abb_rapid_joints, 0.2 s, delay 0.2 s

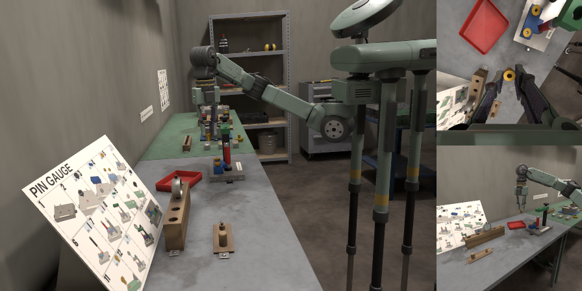R joints 28 114 -72 83 -67 109 129, 709 163 218, 1 0 -100, -91 -41 -1, 22. Torso joints 605. Base. Camera 585 1281 446, 8 -97 -25, -100 -7 -7
MoveAbsJ [28.0,114.3,-71.8,83.3,-66.9,108.9,128.6], vmax, fine, tool0;
g_MoveTo 22.1;
Set_torso [604.8];
Set_base [0.0,0.0,0.0];

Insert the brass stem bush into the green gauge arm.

MoveAbsJ [42.1,115.0,-64.1,90.7,-62.4,113.0,125.7], vmax, fine, tool0;
g_MoveTo 11.8;
Set_base [0.1,0.0,0.0];
